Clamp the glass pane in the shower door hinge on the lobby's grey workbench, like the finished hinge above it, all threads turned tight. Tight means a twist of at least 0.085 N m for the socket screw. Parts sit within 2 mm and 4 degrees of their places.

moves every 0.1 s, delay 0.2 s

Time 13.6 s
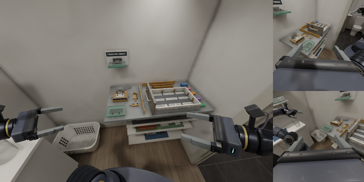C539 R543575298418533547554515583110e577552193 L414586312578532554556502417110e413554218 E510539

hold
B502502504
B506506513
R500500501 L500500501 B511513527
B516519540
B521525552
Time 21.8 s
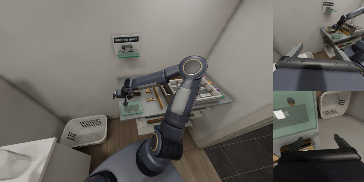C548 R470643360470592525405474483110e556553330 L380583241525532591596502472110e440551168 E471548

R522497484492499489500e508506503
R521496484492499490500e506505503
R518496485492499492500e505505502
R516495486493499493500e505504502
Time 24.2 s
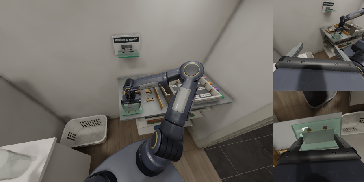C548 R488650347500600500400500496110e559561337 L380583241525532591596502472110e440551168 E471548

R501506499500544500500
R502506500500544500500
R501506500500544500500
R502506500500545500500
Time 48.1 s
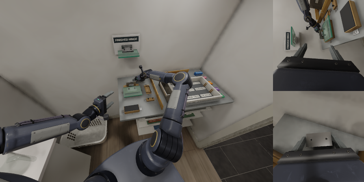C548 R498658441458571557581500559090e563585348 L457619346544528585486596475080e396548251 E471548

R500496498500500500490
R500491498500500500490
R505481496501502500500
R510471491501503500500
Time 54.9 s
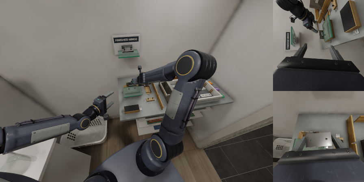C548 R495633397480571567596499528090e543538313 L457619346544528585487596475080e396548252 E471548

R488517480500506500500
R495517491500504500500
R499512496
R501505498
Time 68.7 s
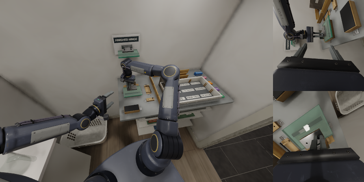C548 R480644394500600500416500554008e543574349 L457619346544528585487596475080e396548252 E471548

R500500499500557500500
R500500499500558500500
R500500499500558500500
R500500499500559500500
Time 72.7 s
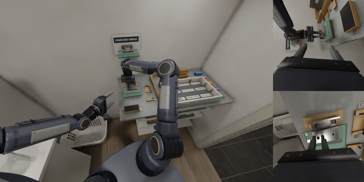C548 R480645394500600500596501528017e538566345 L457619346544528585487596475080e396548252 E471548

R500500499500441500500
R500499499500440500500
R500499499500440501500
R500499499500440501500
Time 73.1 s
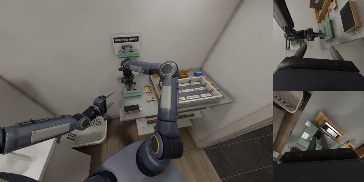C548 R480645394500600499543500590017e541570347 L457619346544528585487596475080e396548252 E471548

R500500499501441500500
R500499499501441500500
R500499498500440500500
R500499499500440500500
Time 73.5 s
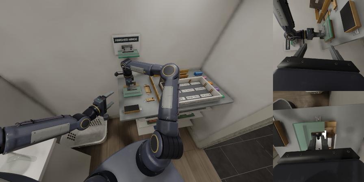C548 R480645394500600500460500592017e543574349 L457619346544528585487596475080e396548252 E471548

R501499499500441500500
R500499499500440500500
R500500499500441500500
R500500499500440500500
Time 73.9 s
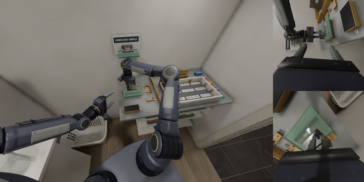C548 R480645394500600500404500529017e545578351 L457619346544528585487596475080e396548252 E471548

R500499499500443500500
R500499499500464500500
R500499499500486500500
hold
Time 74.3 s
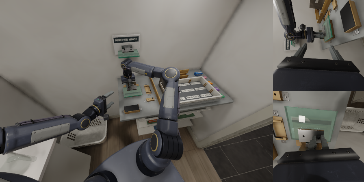C548 R480645394500600499415500448017e546581352 L457619346544528585487596475080e396548252 E471548

hold
R500499498500500500483
hold
hold
hold
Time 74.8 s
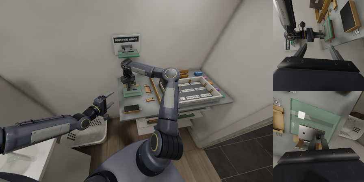C548 R480645394500600499416500446017e546581352 L457619346544528585487596475080e396548252 E471548

R500499499
hold
R500499499501504500500
R500499499501524500500
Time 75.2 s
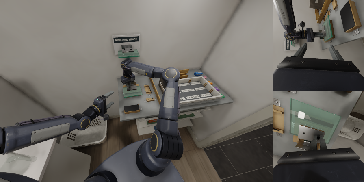C548 R480645394500600499416500446009e546581352 L457619346544528585487596475080e396548252 E471548

R500499499501545500500
R500499499500556500500
R500499499500559500500
R500499499500559500500
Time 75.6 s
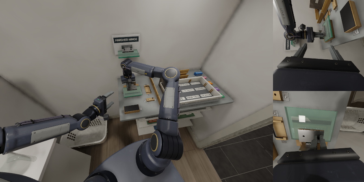C548 R480645394500600500401500486009e545578351 L457619346544528585487596475080e396548252 E471548

R500499499500560500500
R500499499500559500500
R500499499500560500500
R500499499500560500500
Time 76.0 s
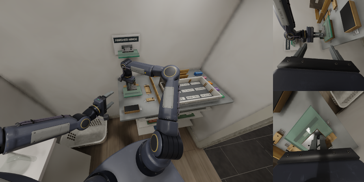C548 R480645394500600500424500565009e543574349 L457619346544528585487596475080e396548252 E471548

R500499499501559500500
R500499499501560500500
R500499499500559500500
R500499499500560500500
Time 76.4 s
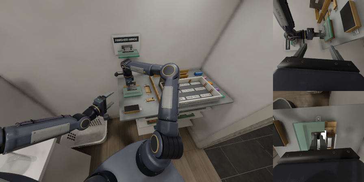C548 R480645394500600500499500600009e541570347 L457619346544528585487596475080e396548252 E471548

R500499499500560500500
R500499499500558500500
R500499499500560500500
R500499499501559500500
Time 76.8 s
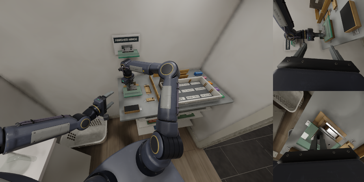C548 R480645394500600500575500566009e538567345 L457619346544528585487596475080e396548252 E471548

R500499499501559500500
R500499499500559500500
R500499499500560500500
R500499499500559500500
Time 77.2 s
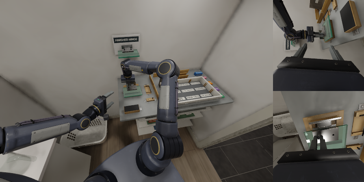C548 R480645394500600500599500487009e535563343 L457619346544528585487596475080e396548252 E471548

R500499499500559500500
R500499499500558500500
R500499499500558500500
R500499499500559500500
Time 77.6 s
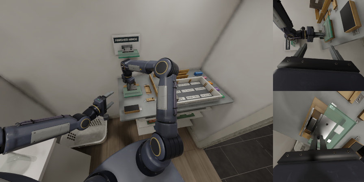C548 R480645394500600500555500417009e532560341 L457619346544528585487596475080e396548252 E471548

R500499499500559500500
R500499499500558500500
R500499499500556500510
R500499499500536500508
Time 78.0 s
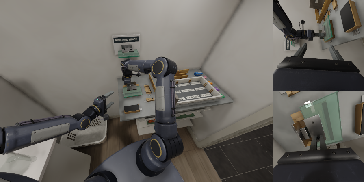C548 R480645394500600500464500407009e527557339 L457619346544528585487596475080e396548252 E471548

hold
hold
R501499499500496500500
R501499498500476500500
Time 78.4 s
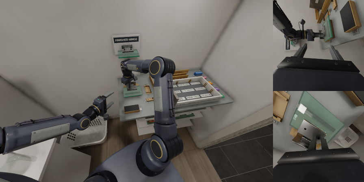C548 R480645394500600500436500423018e526556338 L458619346544528585487596475080e396548252 E471548

R501499498500454500500
R500499499500442500500
R500499499501440500500
R500499499501440500500
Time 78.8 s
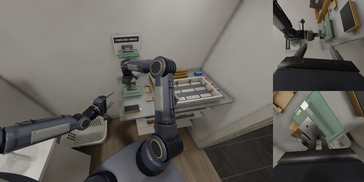C548 R480645394500600500475500403017e529558339 L458619346544528585487596475080e396548252 E471548

R501499499500441500500
R500500499500440500500
R500500499500440500500
R500500499500439499500
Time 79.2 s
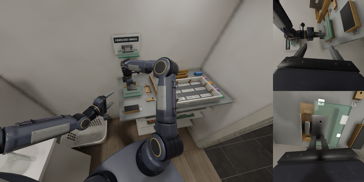C548 R480645394500600500556500417017e533561342 L457619346544528585487596475080e396548252 E471548

R501499499500439500500
R500499499500441500500
R501499499500441500500
R500499499500441500500
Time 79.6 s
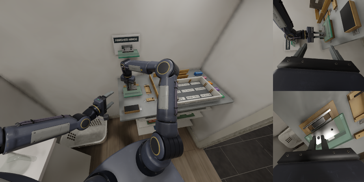C548 R480645394500600500600500500017e537564344 L457619346544528585487596475080e396548252 E471548

R500499499500441500500
R500499499500440500500
R500499499500441500500
R500500499500440500500
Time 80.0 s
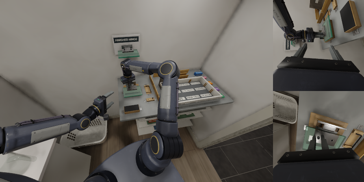C548 R480645394500600500573500568017e540568346 L457619346544528585487596475080e396548252 E471548

R500499499500441500500
R500499498500440500500
R500499498500440500500
R500500499500439500500
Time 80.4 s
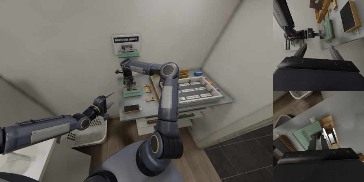C548 R480645394500600500486500599017e542572348 L457619346544528585487596475080e396548252 E471548

R500500499500441500500
R500499499500441500500
R501499499500440500500
R500499499500441500500
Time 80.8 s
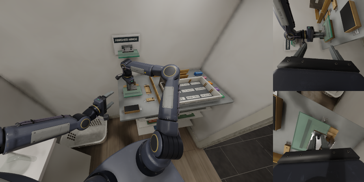C548 R480645394500600500421500562017e544576350 L457619346544528585487596475080e396548252 E471548

R500500499500439500500
R500499499500441499500
R500499498500443499500
R500499499500464500500
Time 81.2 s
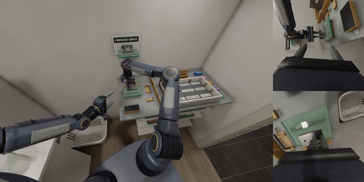C548 R480645394500600500402500481017e546580352 L457619346544528585487596475080e396548252 E471548

R500499499500486500500
R500499499
hold
R500499499500501500483
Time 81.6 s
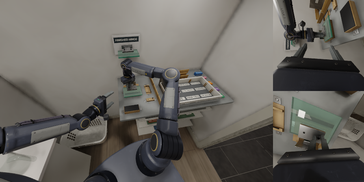C548 R480645394500600500419500441017e546581352 L457619346544528585487596475080e396548252 E471548

hold
hold
hold
hold
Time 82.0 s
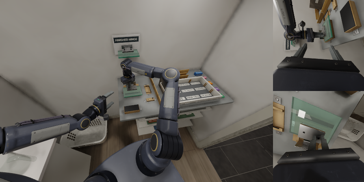C548 R480645394500600500419500442009e546581352 L457619346544528585487596475080e396548252 E471548

hold
R500499499500504500500
R500499499500524500500
R500499499501545500500
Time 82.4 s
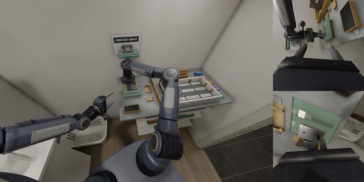C548 R480645394500600500417500444009e546581352 L457619346544528585487596475080e396548252 E471548

R500499499501557500500
R500499499500560500500
R500499499500560501500
R500499499500560501500
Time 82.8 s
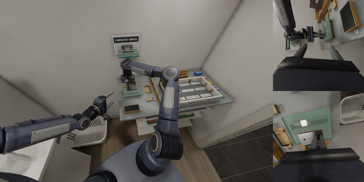C548 R480645394500600500401500513009e545578351 L457619346544528585487596475080e396548252 E471548

R500499499500559500500
R500499499500559500500
R500499499500559500500
R500499499500560500500
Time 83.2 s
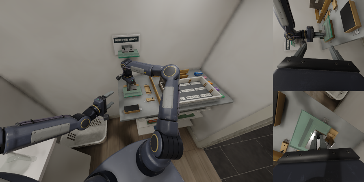C548 R480645394500600500455500589009e543574349 L457619346544528585487596475080e396548252 E471548

R500499499500560500500
R500499499500560500500
R500499499500560500500
R500499499500560500500
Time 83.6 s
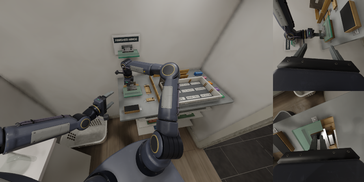C548 R480645394500600500528500596009e541570347 L457619346544528585487596475080e396548252 E471548

R500499499500559499500
R500499499500560499500
R500499499500560500500
R500499499501560500500
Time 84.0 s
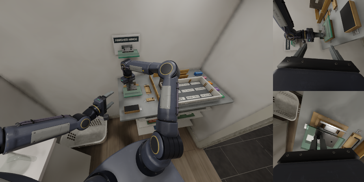C548 R480645394500600500591500542009e538566345 L457619346544528585487596475080e396548252 E471548

R500499499501560500500
R500499499500559500500
R500499499500561500500
R500499499500559500500
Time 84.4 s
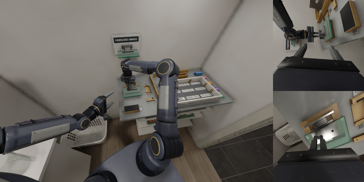C548 R480645394500600500591500457009e535562343 L457619346544528585487596475080e396548252 E471548

R500499499500560500500
R500499499500560500500
R500499499500561500500
R500499499500561500500
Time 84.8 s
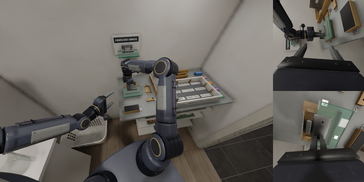C548 R480645394500600500528500404009e531559340 L457619346544528585487596475080e396548252 E471548

R500499499500559500500
R500499499500556500510
R500499499500536500508
R500499499500514500500
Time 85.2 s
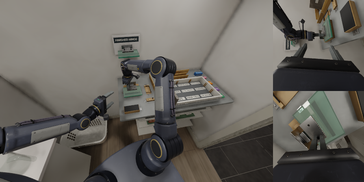C548 R480645394500600500447500415009e527556338 L457619346544528585487596475080e396548252 E471548

hold
R501499498500496500500
R501499498500476500500
R501500499500454500500
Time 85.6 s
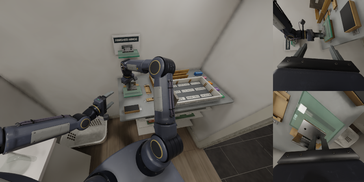C548 R480645394500600500441500419017e526556338 L458619346544528585487596475080e396548252 E471548

R500500499500443500500
R500500499500440500500
R500499499500441500500
R501499499500440500500
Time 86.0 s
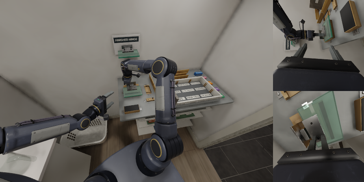C548 R480645394500600500518500402017e530559340 L457619346544528585487596475080e396548252 E471548

R500499499501441500500
R500499499501439500500
R500499499500441500500
R500499499500441500500
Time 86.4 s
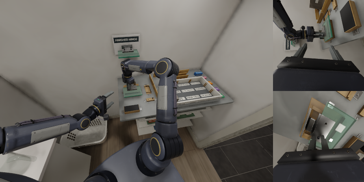C548 R480645394500600500586500449017e534562342 L457619346544528585487596475080e396548252 E471548

R500500499500440500500
R501500499500441500500
R500499499500440500500
R500499499500441500500
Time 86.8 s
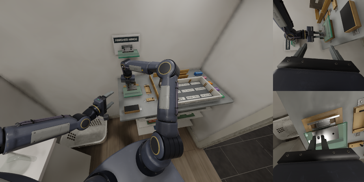C548 R480645394500600500595500532017e538565345 L457619346544528585487596475080e396548252 E471548

R500499499500441500500
R500499499500441500500
R501499499501441500500
R500499499501440500500
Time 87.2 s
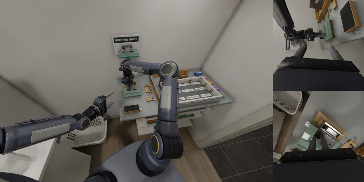C548 R480645394500600500548500588017e540569347 L457619346544528585487596475080e396548252 E471548

R500500498500440500500
R500500498499441500500
R500499499500440500500
R500499499500441500500
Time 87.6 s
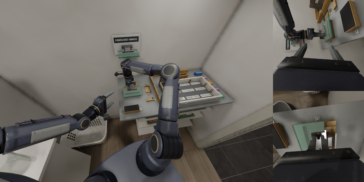C548 R480645394500600500464500593017e543573349 L457619346544528585487596475080e396548252 E471548

R500499499500440500500
R500499499500440500500
R500499499500439500500
R500500499500441500500
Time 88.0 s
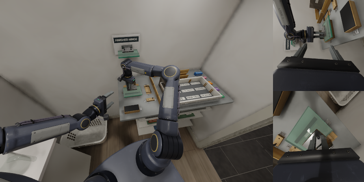C548 R480645394500600500406500533017e545577350 L457619346544528585487596475080e396548252 E471548

R501499499501441500500
R500499499501444500500
R500499499500464499500
hold
